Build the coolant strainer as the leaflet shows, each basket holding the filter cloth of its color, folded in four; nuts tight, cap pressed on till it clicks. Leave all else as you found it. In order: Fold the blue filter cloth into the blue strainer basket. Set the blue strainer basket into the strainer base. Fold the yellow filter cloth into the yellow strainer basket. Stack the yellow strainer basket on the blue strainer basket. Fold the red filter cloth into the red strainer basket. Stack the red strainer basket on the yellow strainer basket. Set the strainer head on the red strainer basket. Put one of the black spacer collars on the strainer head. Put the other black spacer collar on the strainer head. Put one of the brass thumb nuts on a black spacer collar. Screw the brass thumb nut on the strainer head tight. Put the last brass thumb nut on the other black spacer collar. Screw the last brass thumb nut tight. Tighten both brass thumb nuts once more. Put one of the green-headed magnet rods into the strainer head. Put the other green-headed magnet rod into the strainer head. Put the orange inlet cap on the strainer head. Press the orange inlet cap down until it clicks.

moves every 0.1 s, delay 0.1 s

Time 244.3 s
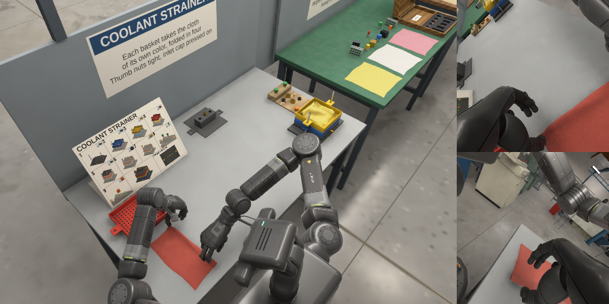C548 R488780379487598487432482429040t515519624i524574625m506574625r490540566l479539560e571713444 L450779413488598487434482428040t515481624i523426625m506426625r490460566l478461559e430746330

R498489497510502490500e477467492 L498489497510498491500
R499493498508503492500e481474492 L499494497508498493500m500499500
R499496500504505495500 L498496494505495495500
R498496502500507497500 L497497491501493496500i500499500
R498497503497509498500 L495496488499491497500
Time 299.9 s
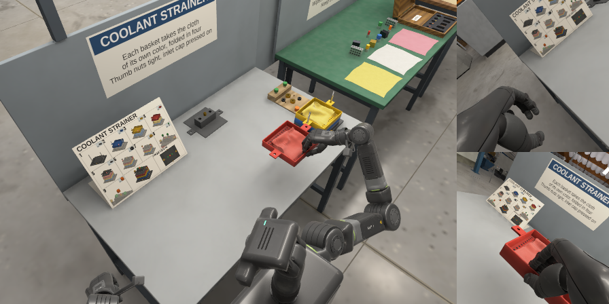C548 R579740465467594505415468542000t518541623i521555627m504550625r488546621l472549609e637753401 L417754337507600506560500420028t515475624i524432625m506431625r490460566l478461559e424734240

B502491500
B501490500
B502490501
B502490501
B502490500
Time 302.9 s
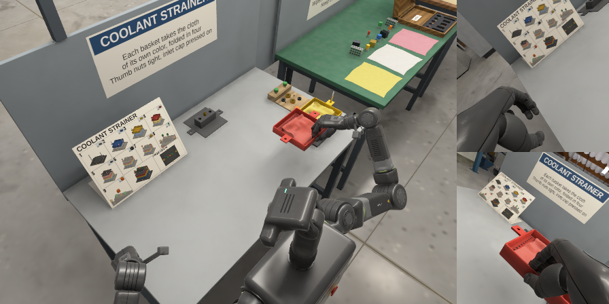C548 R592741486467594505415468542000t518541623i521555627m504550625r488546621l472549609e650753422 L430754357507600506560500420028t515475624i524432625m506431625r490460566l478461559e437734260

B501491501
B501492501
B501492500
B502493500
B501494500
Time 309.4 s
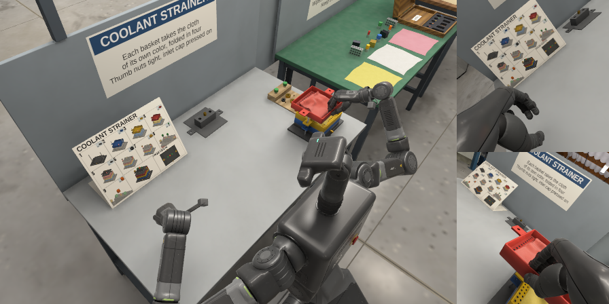C548 R616740525467594505415468542000t518541623i521555627m504550625r488546621l472549609e674753462 L455754396507600506560500420028t515475624i524432625m506431625r490460566l478461559e463734299

B502491500
B502492500
B501494500
B501495500
B501496500
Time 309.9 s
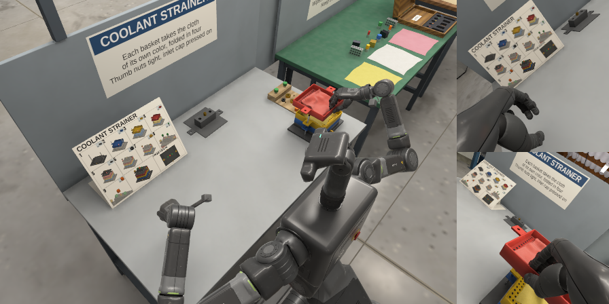C548 R618741529467594505415468541000t518541623i521555627m504550625r488546621l472549609e677753465 L458754399507600506561500420028t515475624i524432625m506431625r490460566l478461559e466734302

B501497500
B500498500
B501492500
B503480501
B506466501
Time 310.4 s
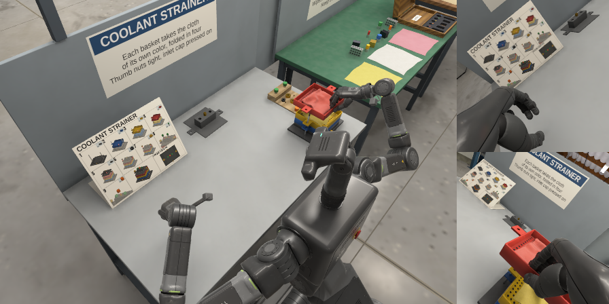C548 R619740530468594505415469541000t518541623i521555627m504550625r488546621l472549609e678753467 L459754401507600506561500420028t515475624i524432625m506431625r490460566l478461559e467734304

B508459501
B508459500
B506470500
B502486500
hold
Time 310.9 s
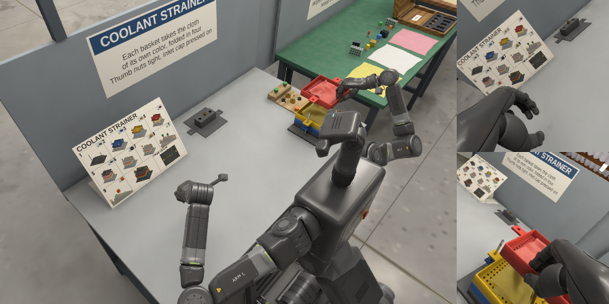C548 R631742549467594504415468542000t518541623i521555627m504550625r488545621l472549609e688753483 L471754419506600505561500420028t515475624i524432625m506431625r490460566l478461559e477734320

hold
hold
hold
hold
hold
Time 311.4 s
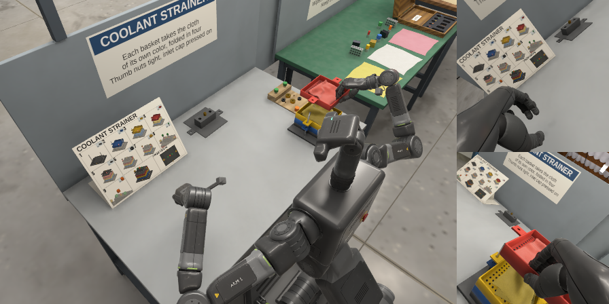C548 R629740546467594505415469541000t518541623i521555627m504550625r488545621l472549609e688753483 L469754416507600506561500421028t515475624i524432625m506431625r490460566l478461559e478734320

hold
hold
hold
hold
R499501498
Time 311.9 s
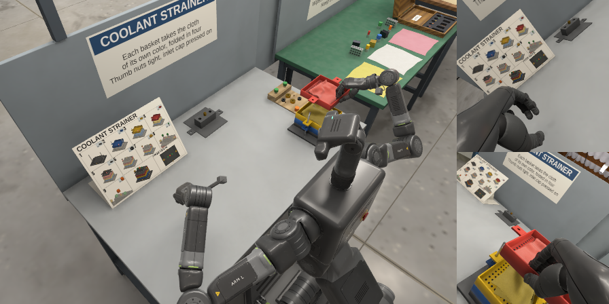C548 R629740546467594505415468541000t518541623i521555627m504550625r488545621l472549609e688753484 L469754416507600506561500421028t515475624i524432625m506431625r490460566l478461559e478734320

R498503496
R497505494
R497505494501499501500
R498506495
R498506496
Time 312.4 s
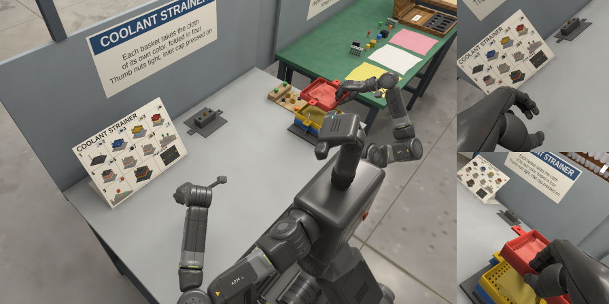C548 R629743544467594505414468540000t518541623i521555627m504550625r488545621l472549609e689755482 L469754416507600506561500421028t515475624i524432625m506431625r490460566l478461559e478734320

R498508498
R499509499
R499509500
R499509500
R498509500
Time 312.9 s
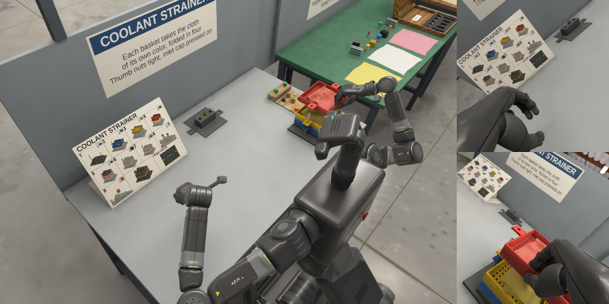C548 R629748543467594505414468540000t518541623i521555627m504550625r488545621l472549609e689757479 L469754416507600506561500421028t515475624i524432625m506431625r490460566l478461559e478734320

R498509500e498506497
R499508500e498507497
R499508500e498506497
R499507500
R499506500
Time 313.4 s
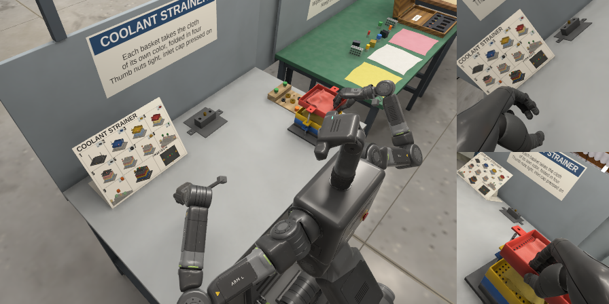C548 R629752543467594505414468540000t518541623i521555627m504550625r488545621l472549609e689760477 L469754416507600506561500421028t515475624i524432625m506431625r490460566l478461559e478734320

hold
hold
hold
R498499500500499501500
R498500500
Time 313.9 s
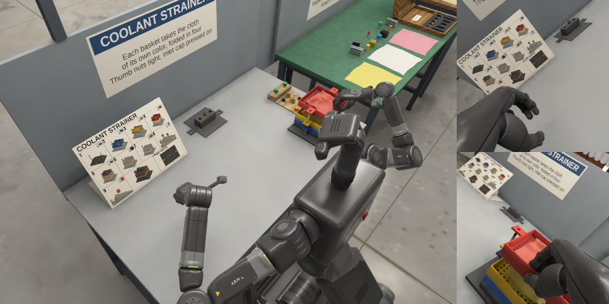C548 R629754543467594505414468540000t518541623i521555627m504550625r488545621l472549609e689761476 L469754416507600506561500421028t515475624i524432625m506431625r490460566l478461559e478734320

R498501500
R498501501
R499501501
R499501500
R499502500
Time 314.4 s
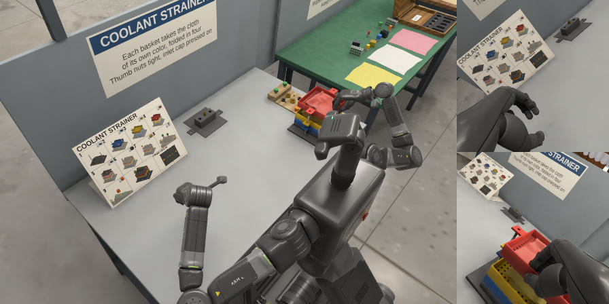C548 R628755543466594504414467540000t518541623i521555627m504550625r488545621l472549609e688761476 L469754416507600506561500421028t515475624i524432625m506431625r490460566l478461559e478734320

R499502500
R499502500
R499502500
R499502500
R499502500
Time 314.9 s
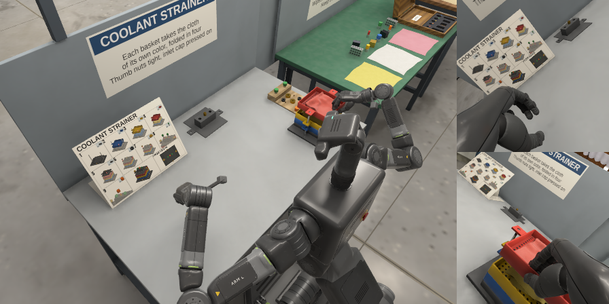C548 R628757543466594504414467540000t518541623i521555627m504550625r488545621l472549609e689762475 L469754416507600506561500421028t515475624i524432625m506431625r490460566l478461559e478734320

R499502500
hold
R498501500
hold
R499500500
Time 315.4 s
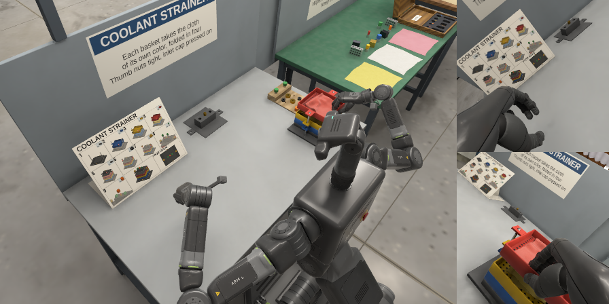C548 R628758543466594504414467540000t518541623i521555627m504550625r488545621l472549609e689762474 L469754416507600506561500421028t515475624i524432625m506431625r490460566l478461559e478734320

R499499500
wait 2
R499501500
R499503500
R499505500
R499505500
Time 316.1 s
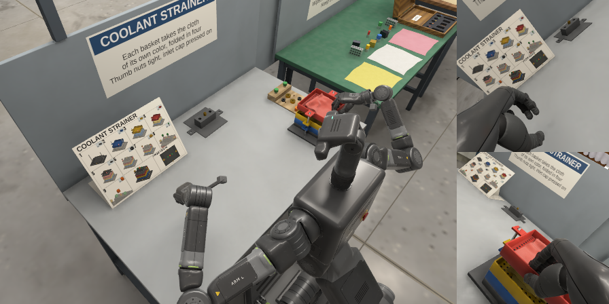C548 R628759543466594504414467540000t518541623i521555627m504550625r488545621l472549609e689762474 L469754416507600506561500421028t515475624i524432625m506431625r490460566l478461559e478734320

R499506500e498505498
R499507501e497505498
R499507501e498505497
R499507501e499503497
R499507500e499503497
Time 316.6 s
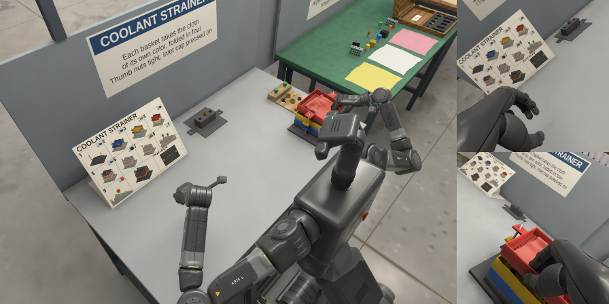C548 R628762543466594504414467540000t518541623i521555627m504549625r488545621l472549609e688764472 L469754416507600506561500421028t515475624i524432625m506431625r490460566l478461559e478734320

R499506500500500500500e499503497
R499505500
R499504500
R499503500
hold
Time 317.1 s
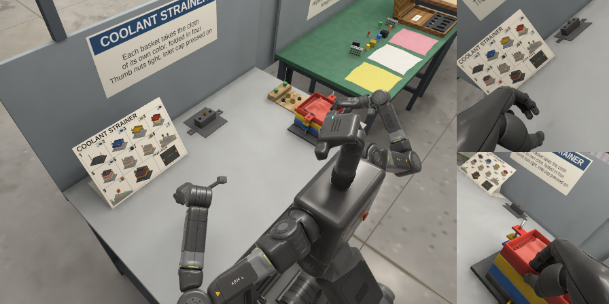C548 R628765543466594504414467540000t518541623i521555627m504549625r488545621l472549609e688765471 L469754416507600506561500421028t515475624i524432625m506431625r490460566l478461559e478734320

hold
R499501500
R499500500t506547465i497467481m501486491
Rt503538477i498475487m501492494r500501499l499504500
Rt499512495i499493496m500504499r499510501l499508500
R499500500500500500500t497492501i500506499m499512501r499514502l499515501
Rt497489501i500507499m499513501r500510500l500511500
Rt497487501i500507499m500511501r500510500
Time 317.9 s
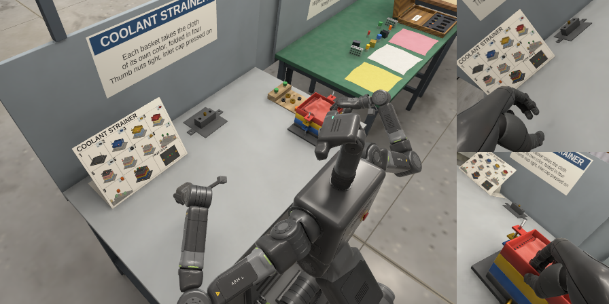C548 R629765543466594504414467540000t517541623i521558626m504554624r488553621l471556610e688765471 L469754416507600506561500421028t515475624i524432625m506431625r490460566l478461559e478734320

Rm500504500l501504499
Rt500498500i500501500
Rt500501500m500499500
Rm500499500
R499498501
R499494501
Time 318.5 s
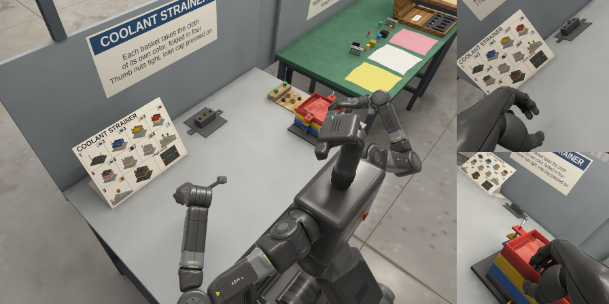C548 R628765543466594504414467540018t515530624i521563625m504563625r488563621l472565609e688765471 L469754416507600506561500421028t515475624i524432625m506431625r490460566l478461559e478734320

R498490500
R498488500
R499487500
R499485501
R499483501e500495508
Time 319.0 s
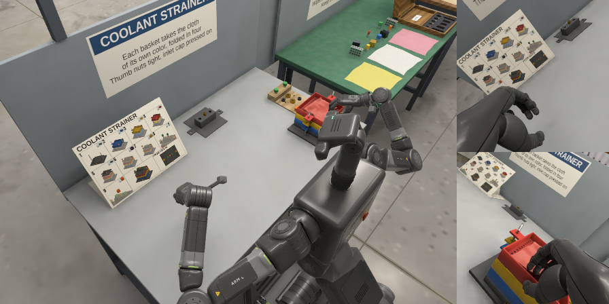C548 R628761543466594504414467540018t515530624i521563625m504563625r487563621l472565609e688763473 L469754416507600506561500421028t515475624i524432625m506431625r490460566l478461559e478734320

R499482500e499495509
R499481500e500494508
R499481499e500493508
R499482499
R499482498
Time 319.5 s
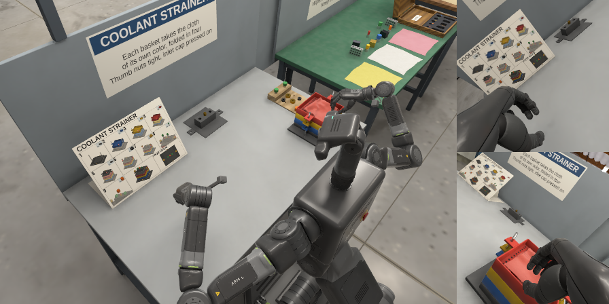C548 R628753543466594504414467540018t515530624i521563625m504563625r487563621l472565609e688760477 L469754416507600506561500421028t515475624i524432625m506431625r490460566l478461559e478734320

R499483498
R499484498
R498486498
R498487498
R499489499
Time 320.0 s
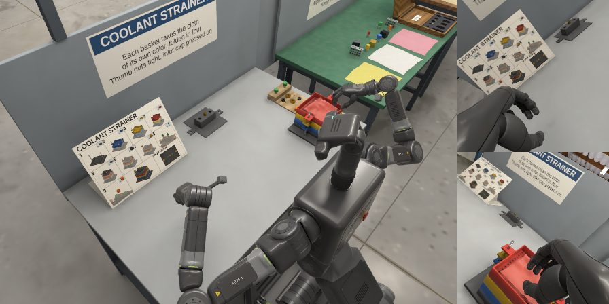C548 R628745542466594504414467540018t515530624i521563625m504563625r487563621l472565609e689757479 L469754416507600506561500421028t515475624i524432625m506431625r490460566l478461559e478734320

R499492500
hold
R499499500
hold
hold
R489497504500501500500t500499500i500501500m500502500r500502500l500502500
